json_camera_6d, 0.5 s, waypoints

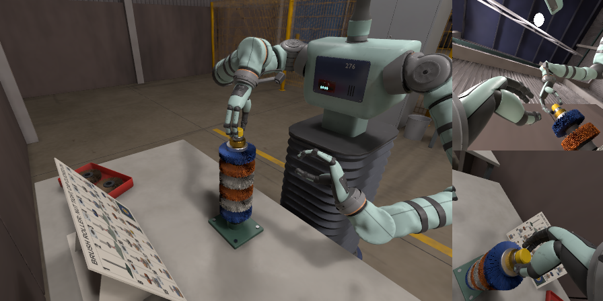R 31 -52 628, 0 89 46, -54 39 -75, 34, tips 13 16 104, 20 62 105, 6 63 105. L 178 32 573, -86 -24 45, 0 89 46, 29, tips 13 -19 105, 21 -60 105, 6 -60 105. Base. Camera 585, 0 -89 -46
{"right": {"position": [0.031, -0.052, 0.628], "rotation": [0.843, 0.252, -0.476, -0.539, 0.390, -0.747], "gripper": 0.034, "thumb": [0.013, 0.016, 0.104], "index": [0.020, 0.062, 0.105], "middle": [0.006, 0.063, 0.105]}, "left": {"position": [0.178, 0.032, 0.573], "rotation": [0.510, -0.399, 0.762, -0.003, 0.885, 0.465], "gripper": 0.029, "thumb": [0.013, -0.019, 0.105], "index": [0.021, -0.060, 0.105], "middle": [0.006, -0.060, 0.105]}, "base": [0.000, 0.000, 0.000]}

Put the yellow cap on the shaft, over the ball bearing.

{"right": {"position": [0.023, -0.116, 0.621], "rotation": [0.846, 0.247, -0.473, -0.534, 0.390, -0.750], "gripper": 0.060, "thumb": [0.013, 0.003, 0.104], "index": [0.020, 0.075, 0.105], "middle": [0.006, 0.075, 0.105]}, "left": {"position": [0.178, 0.032, 0.573], "rotation": [0.523, -0.397, 0.754, -0.003, 0.884, 0.468], "gripper": 0.029, "thumb": [0.013, -0.018, 0.105], "index": [0.021, -0.060, 0.105], "middle": [0.006, -0.060, 0.105]}, "base": [0.000, 0.000, 0.000]}
